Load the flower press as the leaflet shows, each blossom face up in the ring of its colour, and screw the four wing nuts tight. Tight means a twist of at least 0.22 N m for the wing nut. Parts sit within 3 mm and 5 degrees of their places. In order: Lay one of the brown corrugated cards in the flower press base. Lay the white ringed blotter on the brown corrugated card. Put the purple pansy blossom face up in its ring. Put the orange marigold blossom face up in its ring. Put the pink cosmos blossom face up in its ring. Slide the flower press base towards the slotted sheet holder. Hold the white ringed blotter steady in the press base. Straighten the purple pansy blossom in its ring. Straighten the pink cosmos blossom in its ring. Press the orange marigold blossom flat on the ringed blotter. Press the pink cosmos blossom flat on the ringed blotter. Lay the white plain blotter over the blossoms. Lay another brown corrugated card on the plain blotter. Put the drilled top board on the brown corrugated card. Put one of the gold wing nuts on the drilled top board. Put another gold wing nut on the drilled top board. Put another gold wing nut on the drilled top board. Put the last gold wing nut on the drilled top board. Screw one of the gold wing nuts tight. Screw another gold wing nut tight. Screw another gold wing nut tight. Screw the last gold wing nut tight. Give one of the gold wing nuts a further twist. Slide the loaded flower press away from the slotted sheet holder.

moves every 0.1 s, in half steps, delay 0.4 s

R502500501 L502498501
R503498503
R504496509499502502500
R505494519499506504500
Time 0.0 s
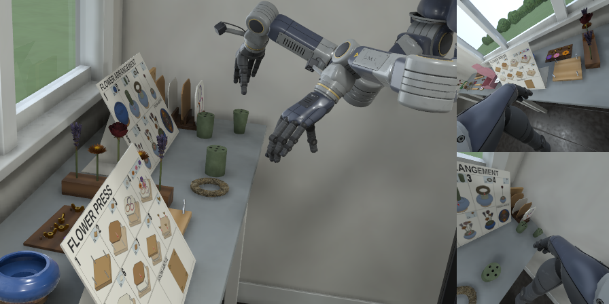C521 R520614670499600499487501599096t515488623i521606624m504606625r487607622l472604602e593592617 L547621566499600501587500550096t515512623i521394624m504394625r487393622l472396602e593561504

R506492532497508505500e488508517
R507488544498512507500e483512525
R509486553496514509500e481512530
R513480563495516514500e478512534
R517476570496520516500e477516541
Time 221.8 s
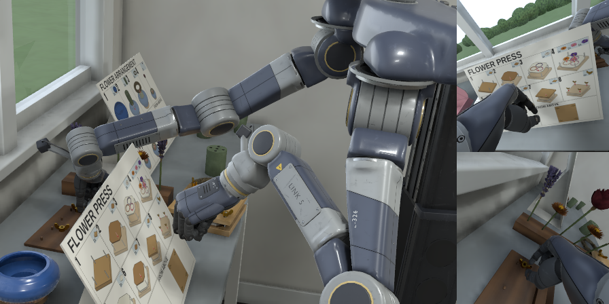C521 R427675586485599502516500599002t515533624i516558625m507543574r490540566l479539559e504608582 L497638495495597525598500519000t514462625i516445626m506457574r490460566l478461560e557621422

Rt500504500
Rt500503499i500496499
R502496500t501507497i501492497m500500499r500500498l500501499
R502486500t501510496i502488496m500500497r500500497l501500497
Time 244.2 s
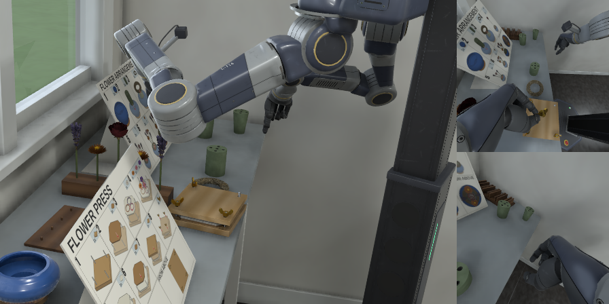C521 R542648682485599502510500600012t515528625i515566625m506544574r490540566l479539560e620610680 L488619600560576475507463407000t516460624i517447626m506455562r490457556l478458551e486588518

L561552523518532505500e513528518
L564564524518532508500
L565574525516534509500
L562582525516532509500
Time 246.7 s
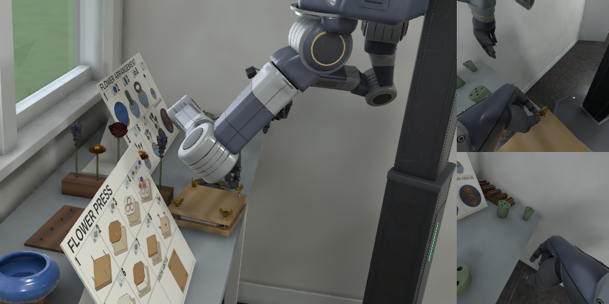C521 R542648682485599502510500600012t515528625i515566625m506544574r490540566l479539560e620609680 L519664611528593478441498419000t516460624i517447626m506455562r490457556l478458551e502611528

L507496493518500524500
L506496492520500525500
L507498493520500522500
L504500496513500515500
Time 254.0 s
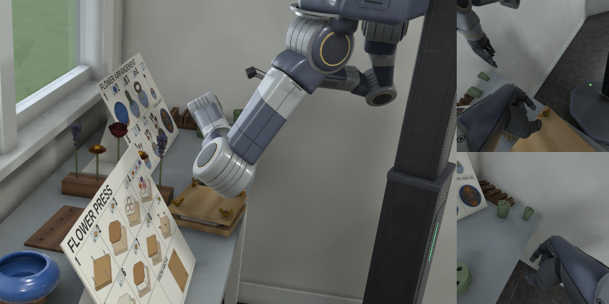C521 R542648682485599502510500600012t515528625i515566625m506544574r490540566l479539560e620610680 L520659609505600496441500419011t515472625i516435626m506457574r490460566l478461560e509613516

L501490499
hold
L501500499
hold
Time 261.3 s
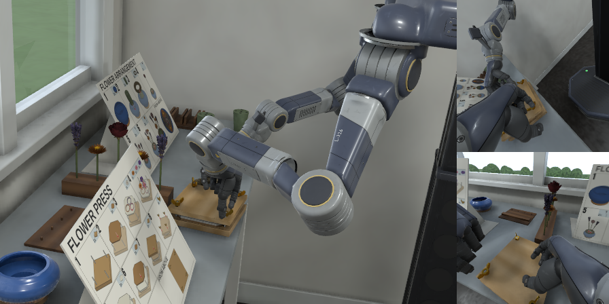C521 R508664604493583445401500512023t515521625i516573625m506544575r490540566l479539560e596620683 L514660567500600500462500407023t515480625i515427625m506457574r490460566l478461560e553614488

R501518502 L496510502
R501514502500500500500 L496508500
R503518501t498500499i499500500 L494508501
R502524499 L492510502
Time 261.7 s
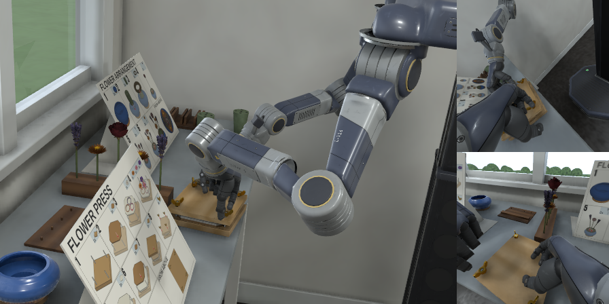C521 R507667604494583445401500512023t515521625i516573625m506544575r490540566l479539560e596620682 L514661567500600500462500407023t515480625i515427625m506457574r490460566l478461560e553614488

R502526499t496500499 L489510501
R502528499t496501500 L489508501
Rt497505500i499497500m500500499 L492504502
Rt498512498i500490498m500500497r500500497l500500498 L494504501
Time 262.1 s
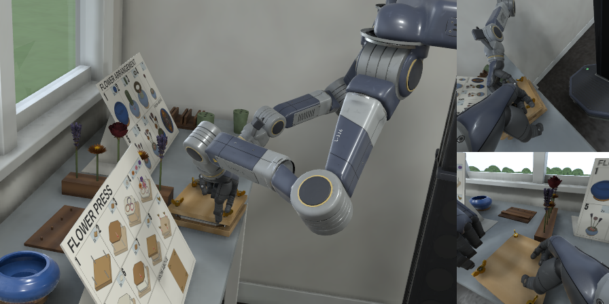C521 R507668605493582443401499511024t517520624i516573625m506544575r490540566l479539560e596620682 L512663567500600500462500407023t515480625i515427625m506457574r490460566l478461560e552615489

Rt499520496i501483496
Rt498520496i501482496m500500497r500500497l501500497
Rt498510498i500487497m501500497r500500497l501501497
Rt498498501i499497500m501500497
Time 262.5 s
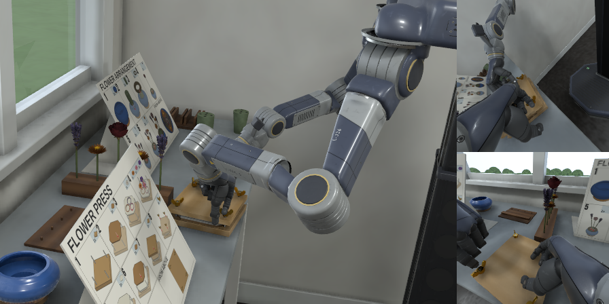C521 R507668605493582443401499511024t518519624i516572625m506544574r490540566l479539560e596620682 L511665568500600500462500407023t515480625i515427625m506457574r490460566l478461560e551615491

Rt497492503i498505502m500500497r500500497l500500498
Rt497489503i498508502m500500497r500500497l500500498
R509522500t497487503i498510503m500500497r500501498 L497500504500498500500
Rt496487503i498510503m500500499l500501499 L492500511500492500500
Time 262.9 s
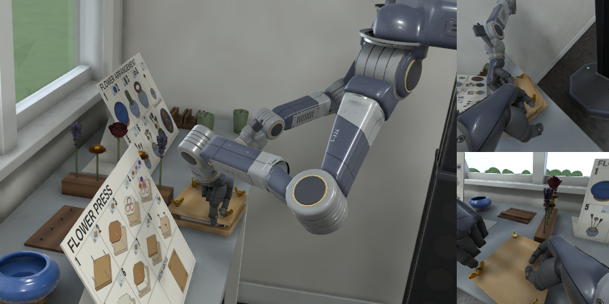C521 R506669605492582443401498511000t518538620i518559622m506544570r490540562l479540556e596620682 L510665568500600500462500407023t515480625i515427625m506457574r490460566l478461560e551615491

Rt496488503i498510503m500500501r500501501l500501501 L491502518500490500500
Rt496489503i498510503m500500503r500500502l500500502 L496502522500488500500
Ri498510503m500500503r500500503 L502502526500488500500i499497501
Rt496489502m500500503r500500503l501499502 L509502527500488500500
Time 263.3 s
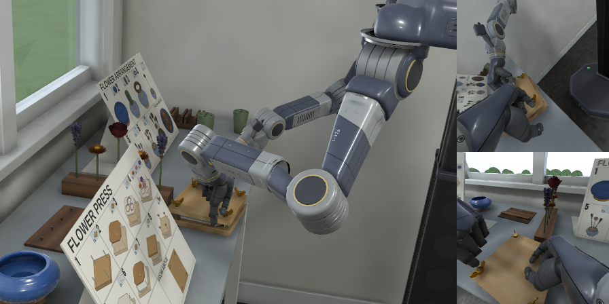C521 R507669605492582443401498511003t519534621i517561622m507544566r490540559l479540554e596620682 L510665568500600500464500407023t515480625i515427625m506457574r490460566l478461560e551615491

Ri498510502m500500503l501499502 L518502522500488500500i498492502
Rr500500502 L526502516500486500500i498488502e523508492
Rl500500501 L534502505500488500500i498486502
Ri498511503m500500501l500500501 L537502492500490500500i499487501
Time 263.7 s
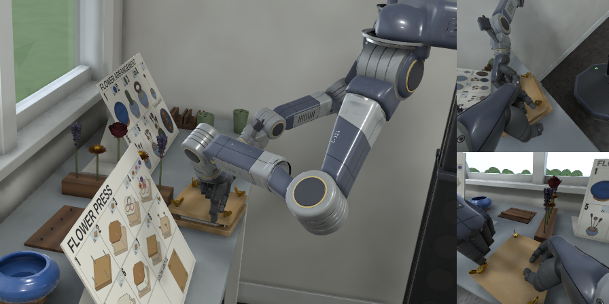C521 R507668605492582443401498511005t519532622i517561623m507544569r490541561l478540555e596620682 L510665572500600500471500404019t515480625i516434624m506457574r490460566l478461560e550616492

L529500483500490500500
Rr500500501 L520500474500488500500
Rm500500501 L509500470499488498500i501504500
L499500471499488498500i501507499
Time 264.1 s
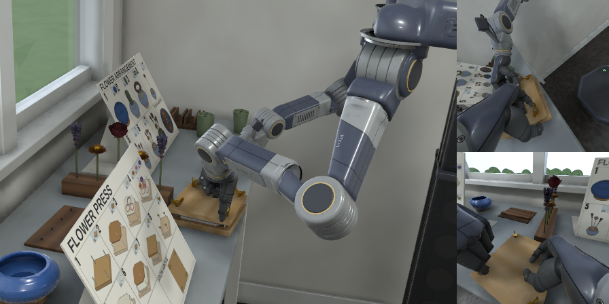C521 R507669605493582443401499511006t520531622i517561622m507544571r490541564l479539557e596620682 L515666574500600501480500402025t515480625i514423626m506457574r490460566l478461560e555618491

L490502476498488501500i501507499
L483502484498488501500
L478500493500490500500i500503500
L477500503500490500500
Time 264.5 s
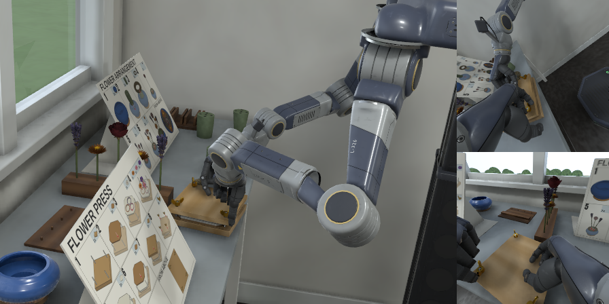C521 R507668605492582443401498511008t520530622i517562623m507544572r490541564l479539558e596620682 L518665569500600501489501401026t515480625i514420626m506457574r490460566l478461560e564619488

L477500512500488500500
L481500519500488500500
L486500525500488500500
L494500528500486500500
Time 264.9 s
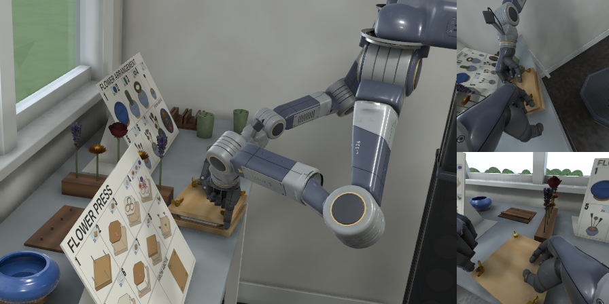C521 R507668605492582443401498511008t520530622i517562623m507544573r490541565l479539558e596620682 L515666566499600500498500400023t515480625i515426625m506457574r490460566l478461560e566619487

L503502528500486500500i499495501
L516502526500488500500i499493501
L525502518500488500500i499492501
L532500510500490500500
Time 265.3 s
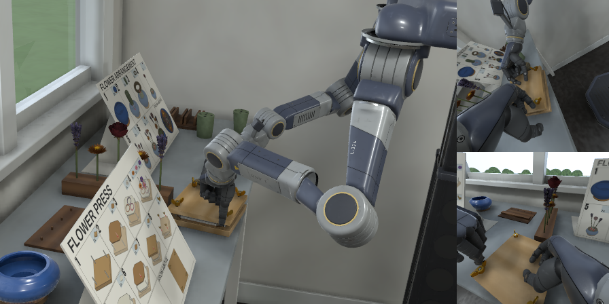C521 R507668604492582443401498511008t520530622i517562623m507544573r490541565l479539558e596620682 L511666570500600500506500400021t515480625i516432625m506457574r490460566l478461560e564621490

L534500500500490500500i500496500
L534500491500488500500
L528500481500488500500i501502500
L519500476500490500500i501504500e526484473
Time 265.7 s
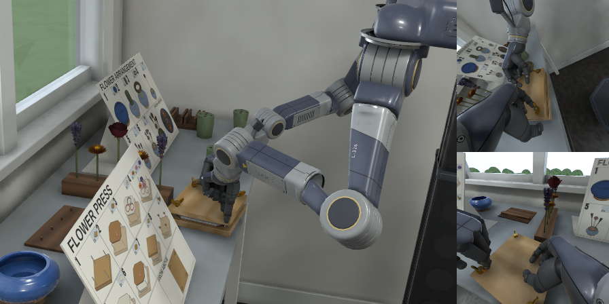C521 R507668605492582443401499511008t520530622i517562623m507544573r490541565l479539558e596620682 L514666574500600500516500401023t515479625i514425626m506457574r490460566l478461560e567623492

L509500473500490500500i501506500e513476468
L498500474500488500500i501508500e506478472
L489500479500488500500i501508499e502486483
L481500485500488500500i501508499
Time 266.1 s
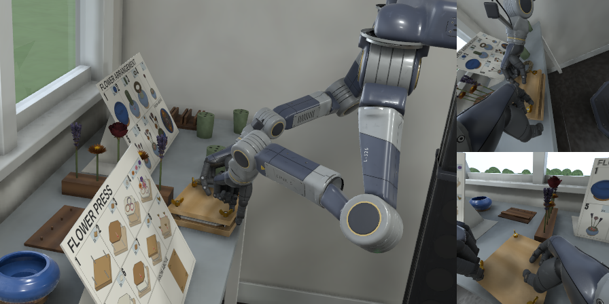C521 R507668605492582443401499511008t520530622i517562623m507544573r490541565l479539558e596620682 L521666572499600500525500403026t515479625i514420626m506457574r490460566l478461560e576623490

L474500493500488500500
L472502503500488500500
L473502514500488500500i499501500
L479500520500488500500
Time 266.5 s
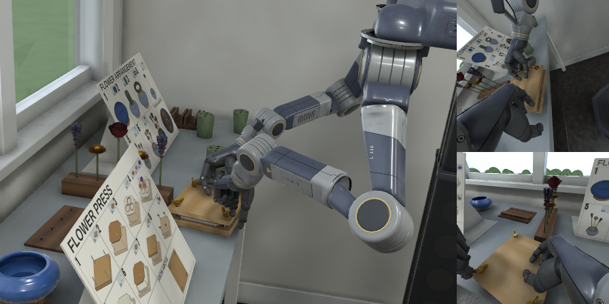C521 R507668605492582443401498511008t520530622i517562623m507544573r490541565l479539558e596620682 L520666567499600500533500405023t515480625i516427625m506457574r490460566l478461560e578619485

L488502524500488500500i498496501
L497502529500488500500i498494501
L508502528500488500500i498491501
L518502527500488500500i498489501e509508513
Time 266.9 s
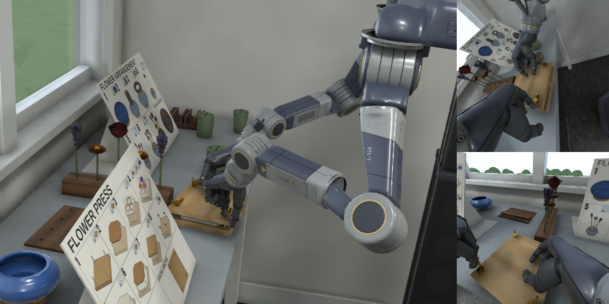C521 R507668604492582443401498511009t520529622i517562623m507544573r490541565l479539558e596620682 L515666568500600500541501409020t515480625i516433625m506457574r490460566l478461560e576621487

L527502522500488500500i499488501e504496495
L535504516499490498500i499489501e501486481
L539504505501490497500i500490501e501480472
L536502495499490498500e503474467
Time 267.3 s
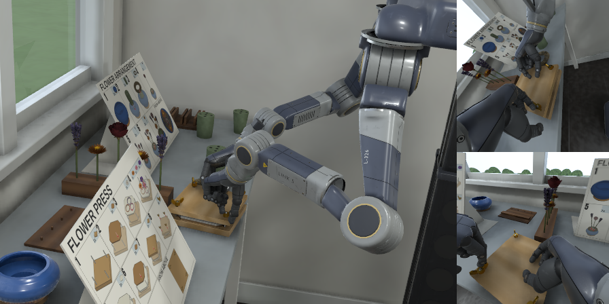C521 R507668604492582443401498511009t520529622i517562623m507544573r490541565l479539558e596620682 L514666573499600500550501413019t515479625i515434624m506457574r490460566l478461560e576625492

L527500483500490500500i501502500e506474468
L518500477500490500500i501506500e509476470
L506502477499488498500i501508500e509480477
L495502478499488498500i501510500e502482483
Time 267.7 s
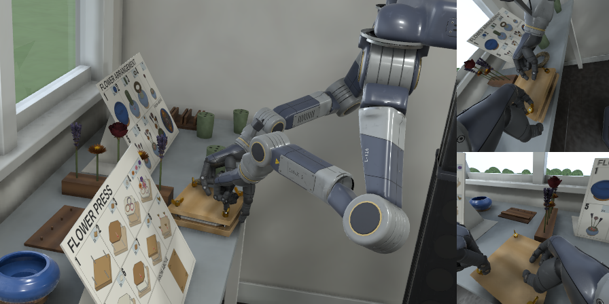C521 R507668605492582443401499511009t520529623i517562623m507544573r490541565l479539558e596620682 L521666575499600500557501418027t515479625i513418626m506457574r490460566l478461560e577622489

L485502481500488500500i501511500e498488488
L476502485500488500500i501509499e493496495
L472500494500488500500i500506499e483500502
L471500504500488500500e471502506
